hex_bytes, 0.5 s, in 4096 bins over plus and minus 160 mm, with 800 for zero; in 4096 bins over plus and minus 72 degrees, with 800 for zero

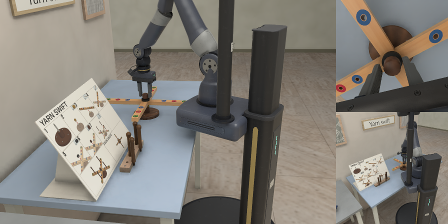R -135 559 1543, 0 100 0, -91 0 41, 42. Base. Camera 670, -1 39 92, 100 4 0

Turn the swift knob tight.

7FB8007FF7FB7FF1869F1800800800
